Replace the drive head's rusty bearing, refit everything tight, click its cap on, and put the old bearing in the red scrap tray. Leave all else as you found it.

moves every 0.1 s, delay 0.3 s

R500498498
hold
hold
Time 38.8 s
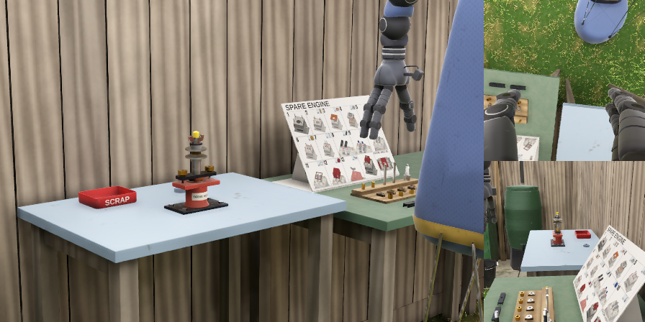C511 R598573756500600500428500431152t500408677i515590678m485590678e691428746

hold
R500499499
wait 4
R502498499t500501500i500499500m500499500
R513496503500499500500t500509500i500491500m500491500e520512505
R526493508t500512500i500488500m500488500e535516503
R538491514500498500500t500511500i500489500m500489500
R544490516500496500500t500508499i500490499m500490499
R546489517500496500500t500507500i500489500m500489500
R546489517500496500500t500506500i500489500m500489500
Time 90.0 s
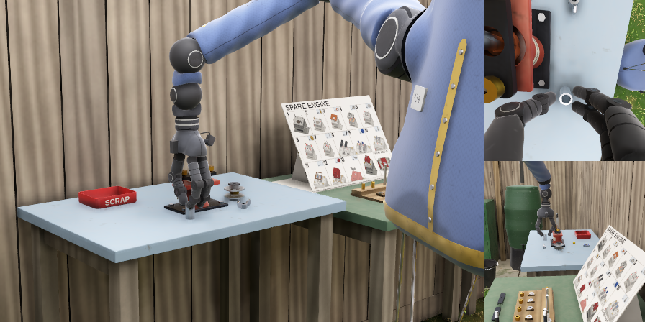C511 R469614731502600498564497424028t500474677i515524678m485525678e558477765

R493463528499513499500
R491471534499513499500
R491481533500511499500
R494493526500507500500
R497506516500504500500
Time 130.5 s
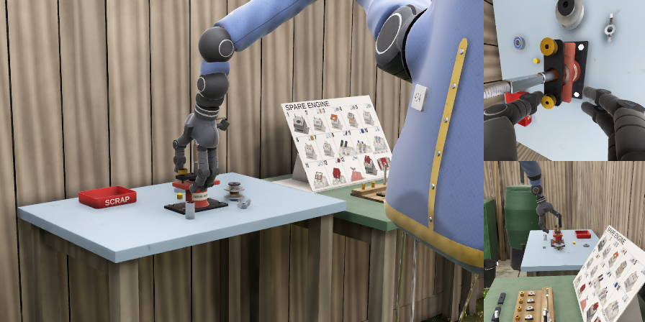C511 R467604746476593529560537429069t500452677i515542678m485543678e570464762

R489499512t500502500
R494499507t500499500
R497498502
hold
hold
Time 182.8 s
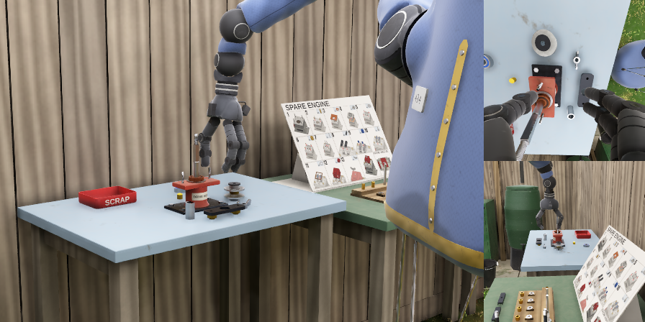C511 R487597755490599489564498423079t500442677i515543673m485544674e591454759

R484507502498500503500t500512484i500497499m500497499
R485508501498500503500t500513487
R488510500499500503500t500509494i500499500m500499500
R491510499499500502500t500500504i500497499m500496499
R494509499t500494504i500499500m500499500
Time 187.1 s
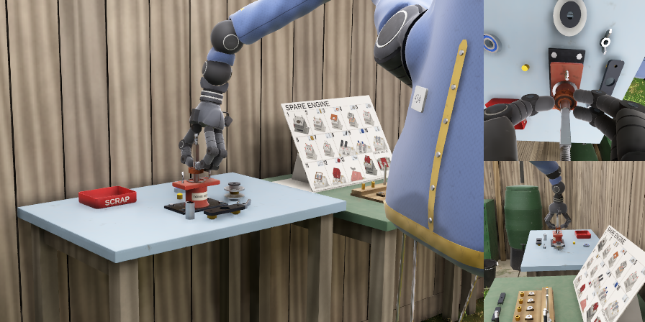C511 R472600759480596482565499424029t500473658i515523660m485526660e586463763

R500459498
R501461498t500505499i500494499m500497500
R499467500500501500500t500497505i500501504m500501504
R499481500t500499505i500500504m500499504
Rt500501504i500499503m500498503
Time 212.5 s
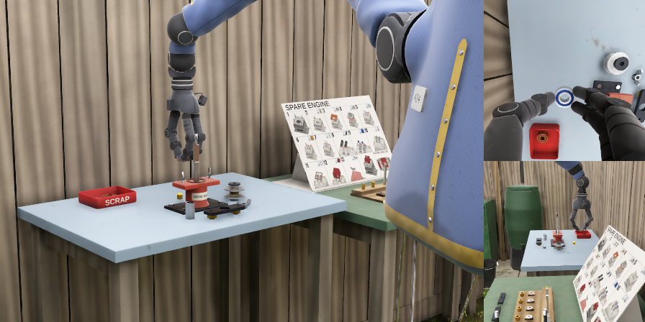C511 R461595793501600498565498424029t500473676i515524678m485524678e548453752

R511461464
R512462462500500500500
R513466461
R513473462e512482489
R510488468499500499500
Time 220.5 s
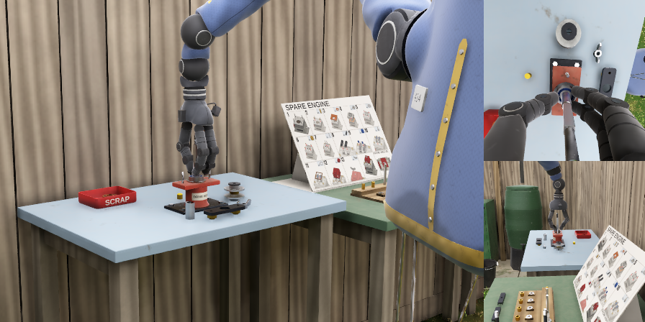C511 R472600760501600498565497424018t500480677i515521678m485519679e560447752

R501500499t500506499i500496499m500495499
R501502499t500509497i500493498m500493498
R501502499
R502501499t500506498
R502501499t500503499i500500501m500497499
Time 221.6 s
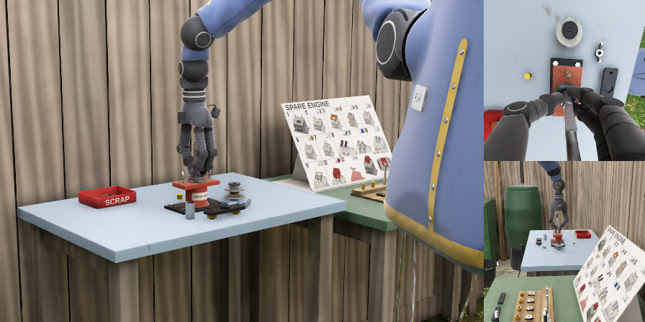C511 R471601760501600498565498424004t500487675i515513677m485513677e560448753

R502504499t500499500
Rt500498500i500503502m500504501
Ri500504502m500505501
Rt500498500
Ri500505502m500506502
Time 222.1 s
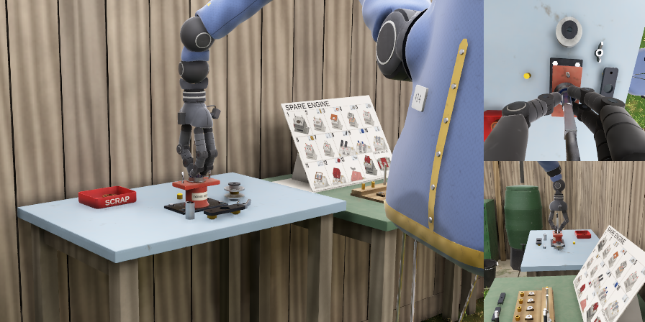C511 R471602760501600498565497424008t500484676i515514677m485513677e559448753

R501498499
Ri500505503
Ri500504502m500504502
hold
hold
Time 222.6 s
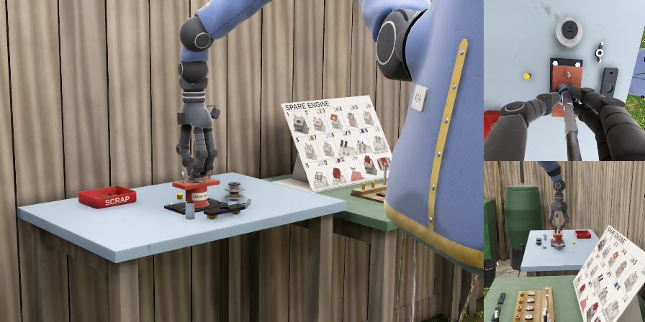C511 R471602760502600498565497424012t500481676i515516677m485517678e559448753

R502498499t500498500i500505501m500504501
R502495499t500496500i500509501m500507500
R501486499t500487500i500517500m500516500
R501478497t500485500i500514499m500513499
R499478486i500508499m500509499
R497485473m500503499
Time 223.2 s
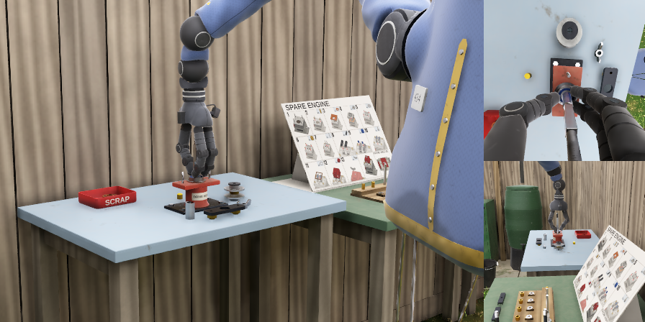C511 R471601760501600498565497424019t500480676i515521679m485522679e560448753

R501497461
R510509455
R523520460500501500500
R533527470
R540532481
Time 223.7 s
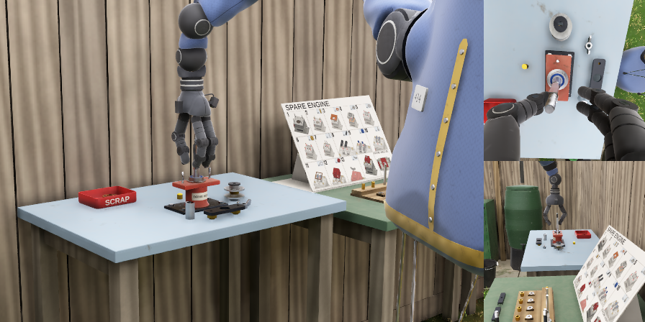C511 R471594749501600498565498424046t500465676i515534678m485534678e561444751

R538532491
R528526497
R517518499
R509509500
R505504500
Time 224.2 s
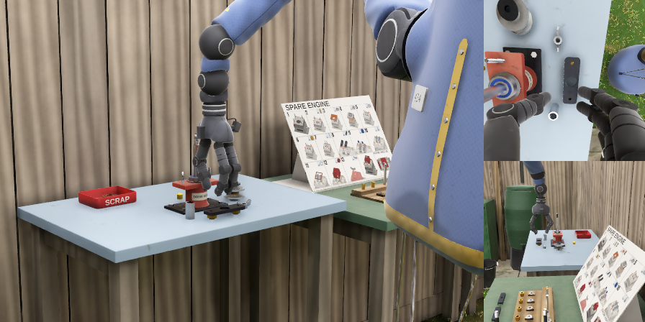C511 R487609736501600499564498423046t500465676i515534678m485534678e565448754

hold
hold
R501499500
hold
hold
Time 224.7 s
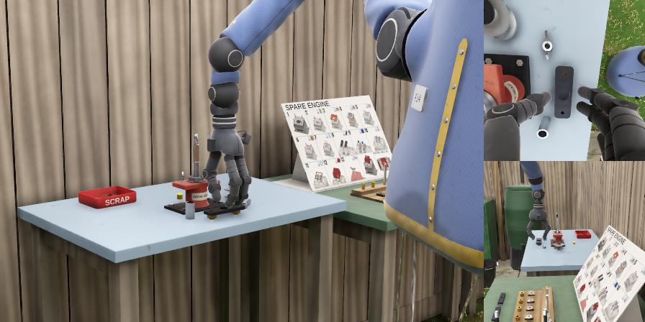C511 R492615736501600498564498423046t500465676i515534678m485534678e565450755

hold
R501505499
R501512500500499500500
R501512500
R501508500
R501503500
R501500499
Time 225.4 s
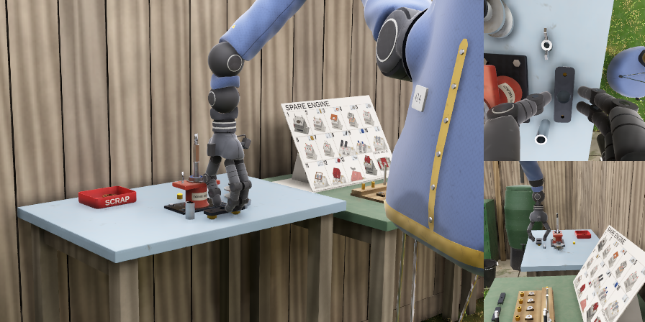C511 R492619736502600498565497424046t500465676i515534678m485534678e564452756

R501499499
Rt500503500i500495499m500496500
Rt500504500m500495500
Rt500504500i500495500
Rt500504500i500496500m500495500
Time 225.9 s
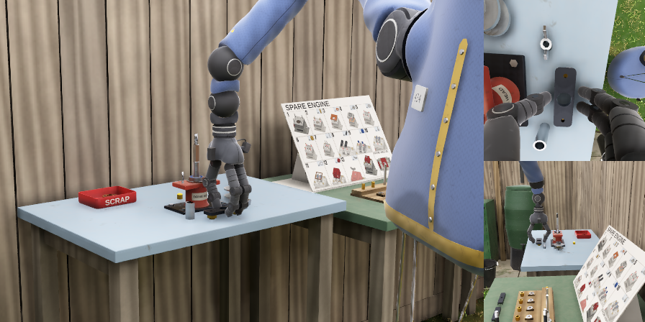C511 R492621736502600498565498424046t500465676i515534678m485534678e563454757

Rt500504500i500496500m500495500
Rt500504500i500495500
Rt500499500i500500501m500500501
Rt500506498i500496499m500496499
Rt500514496i500490497m500490497
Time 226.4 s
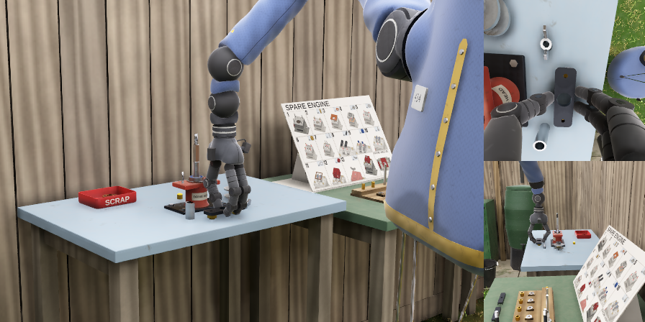C511 R492621736502600498565498424034t500471676i515527678m485527678e563454757

Rt500520493i500485495m500485495
Rt500518494
R501496499t500519494i500484495m500484495
R501495499t500518494
R501495499
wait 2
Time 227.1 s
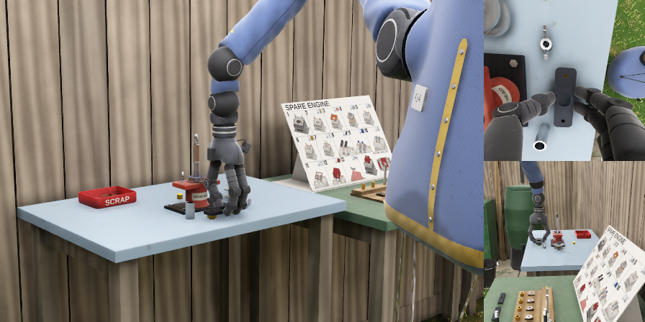C511 R492621736502600498565498424030t500473676i515526678m485526678e563454757

hold
R501483500
R500468501
R498454503e513470486
R496449504
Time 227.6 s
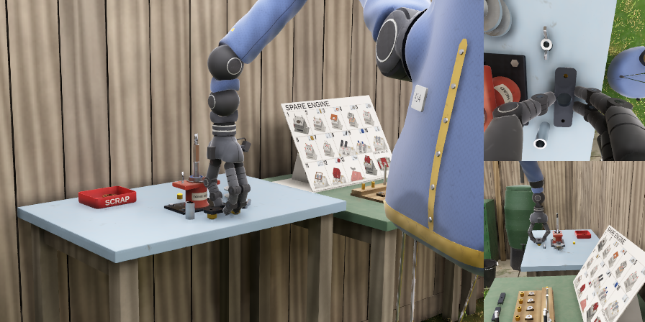C511 R492620736502600498565497424030t500473676i515526678m485526678e563453756

R493447508
R490449512
R487450515
R486451518
R485452518
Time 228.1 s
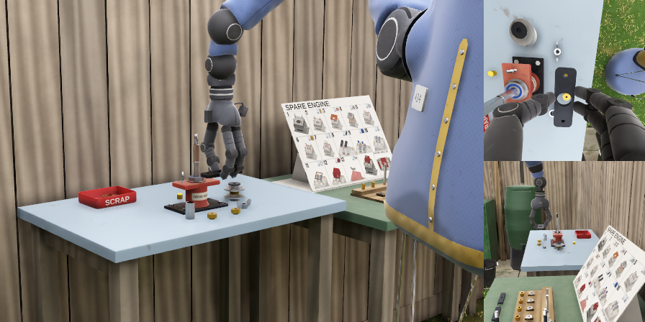C511 R489595739501600499565498424030t500473676i515526678m485526678e571438749

R484453520
R482456521
R481459522501500500500e489487487
R484472520e486493492
R487488516e485501499
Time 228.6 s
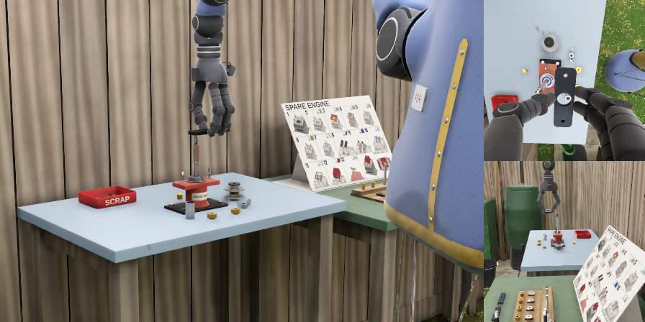C511 R480570750501600498565498424030t500473676i515526678m485526678e576426741

R492512511e484512508
R496530507e484521515
R499538502e485525518
R501539500e487525517
R502537498e487525516
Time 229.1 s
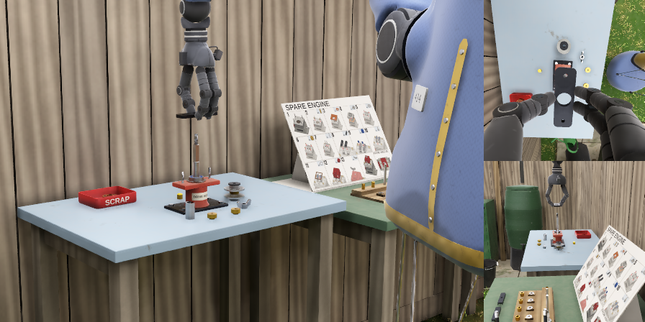C511 R473565758502600498565498424030t500473676i515526678m485526678e570424738

R502535498e487524515
R501534499e487524515
R502533499e488525514
R501525499e490521511
R501515499e493514507
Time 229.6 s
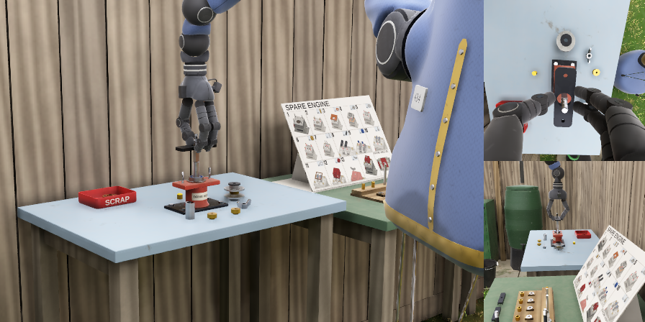C511 R472586759502600499565498424030t500473676i515526678m485526678e564435745

R501506498
R502502498
hold
hold
R501498500
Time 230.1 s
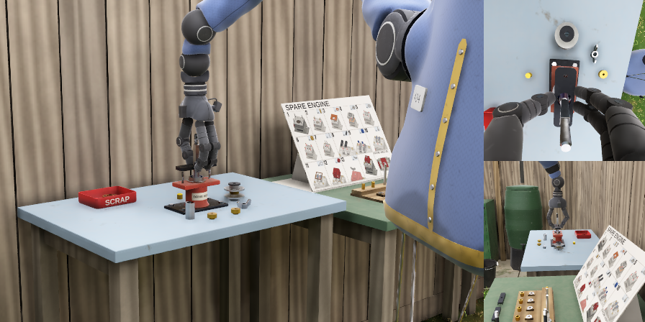C511 R472597759502600499565498424030t500473676i515526678m485526678e560443750

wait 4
R501498499500501501500
R501500499
R501501499501500501500
R501502499
R501502499
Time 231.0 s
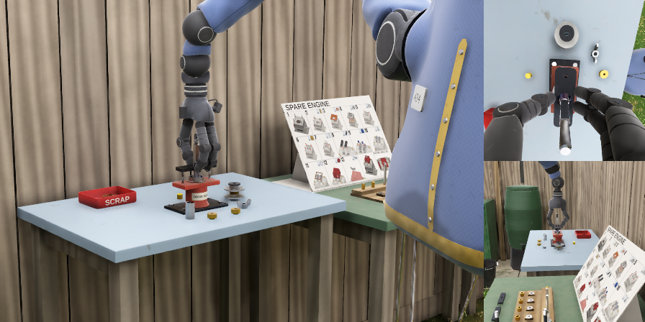C511 R472598759501600499564499423030t500473676i515526678m485526678e560443750

R501503500
R501502500
R501502499
R501502499
R501503499
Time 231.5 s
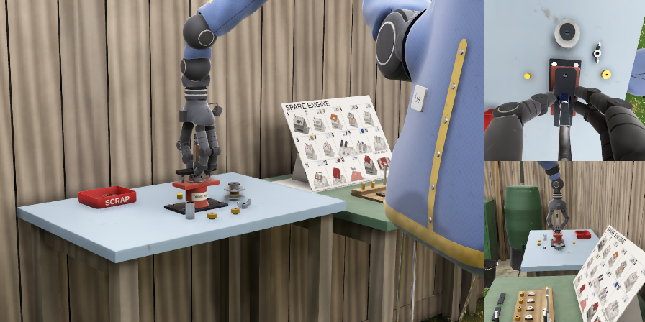C511 R472600759500600500564499423030t500473676i515526678m485526678e560444751

R501503499
R501502499
R501502499
R501501499
hold
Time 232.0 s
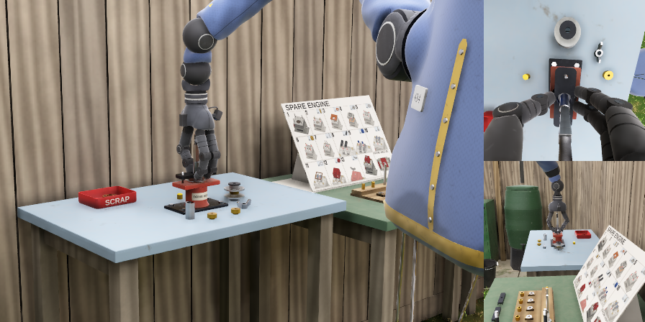C511 R472603759500600500564499423030t500473676i515526678m485526678e559446752

hold
R502499499
R502498499t500514496i500488497m500488497
Rt500505499i500496499m500496499
Rt500499500i500501500m500501500
Rt500498500i500502500m500502500
Rt500497500i500503500m500503500
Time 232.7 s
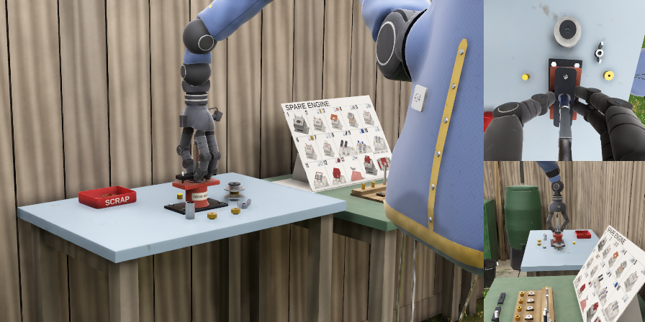C511 R472603759500600500564499423031t500473676i515526678m485526678e559447752

Rt500496500i500504500m500504500
Rt500495500i500506500m500506500
hold
Rt500498500m500503500
hold
R501496499
R502486500
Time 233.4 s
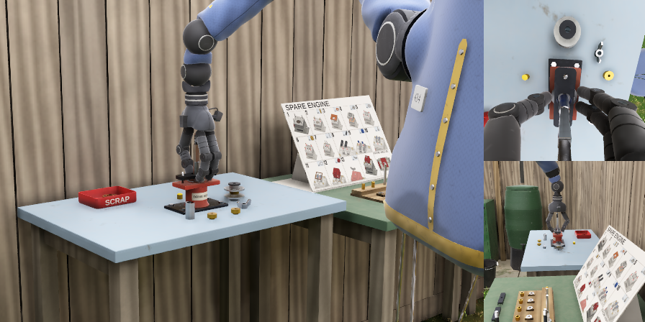C511 R472603759500600500564499423044t500466677i515532678m485533678e559447752

R504475500
R511468501
R519469502499500499500
R528483500
R535500496t500504500i500496500m500496500
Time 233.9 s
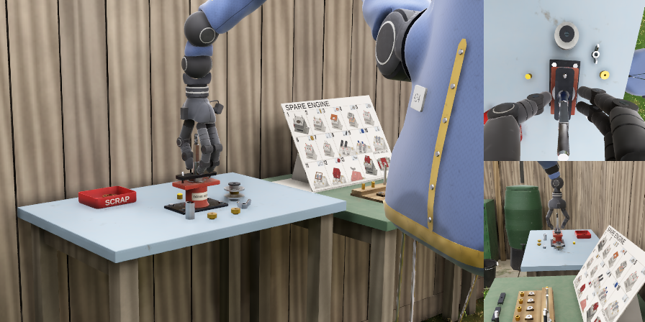C511 R473597759500600500564500423046t500465677i515534678m485533678e561443750

R536514489t500505500i500495500m500495500
R534523483499500499500t500505500i500495500m500495500
R529529477t500505500i500495500m500495500
R523531473t500501500i500499500m500499500
R517533472t500505499i500496499m500496499
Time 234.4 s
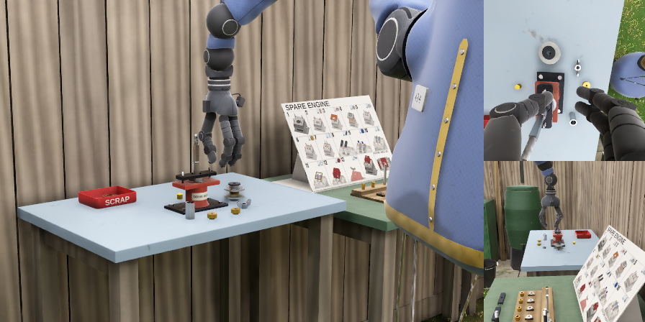C511 R489595756501600499564498423039t500469677i515530678m485530678e572436747

R512532475499499500500t500502500i500497500m500497500
R507525484t500506498i500495499m500495499
R503516494t500512496i500490497m500490497
R501508497t500502500i500498500m500498500
R501503498t500496502i500502501m500502501
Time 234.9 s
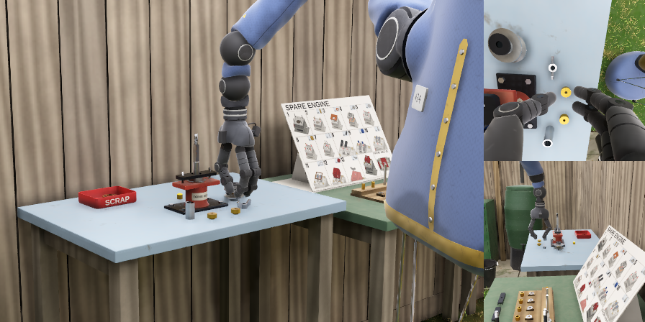C511 R499613744502600497565497424029t500474676i515525678m485525678e571443752

R501500499m500505502
hold
hold
R499506500
R497512501
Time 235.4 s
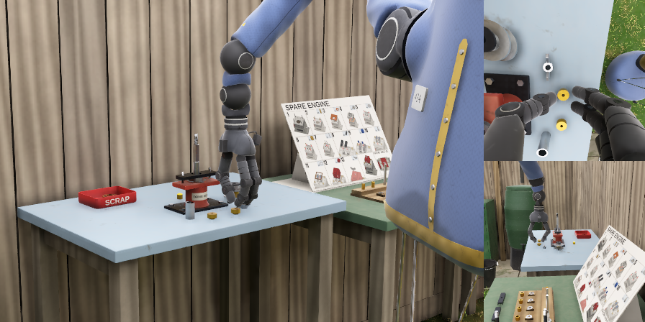C511 R499617743502600497565497424026t500475676i515523678m485523678e570447754

R498512501
R500507500
R502503498
hold
R501499499
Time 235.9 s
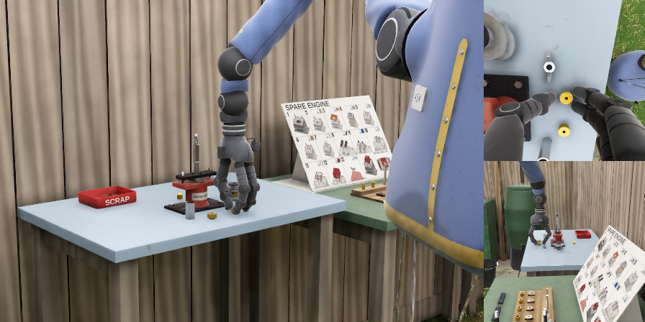C511 R498622743502600497565496424027t500474677i515524678m485524678e567451756

Rt500504500i500496500m500496500
Rt500505500m500495500
Rt500505500i500495500
Rt500505500i500495500m500495500
Rt500505500i500496500m500495500
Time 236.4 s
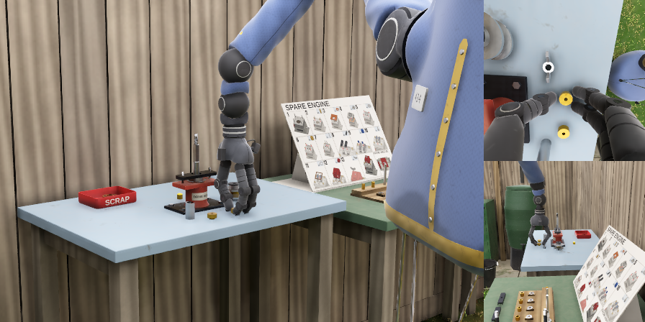C511 R498622743502600497565497424024t500476677i515522678m485523678e567452756

Rt500501500i500495500m500499500
Ri500495500
Rt500504498i500498499m500497498
Rt500508497i500497498m500494498
Rt500510497i500497498m500493498
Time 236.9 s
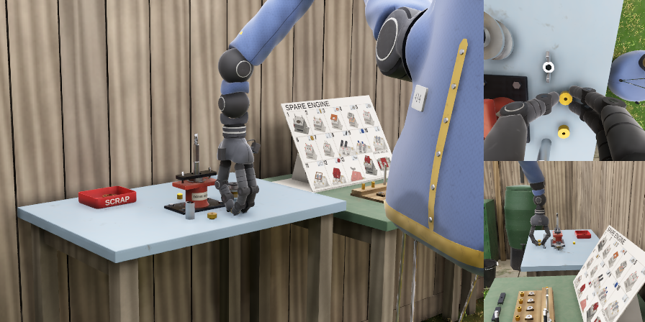C511 R498622743502600497565497424016t500479677i515517678m485519679e567452756

Rt500507498m500494499
Rm500494498
Rm500493498
Rt500506498
hold
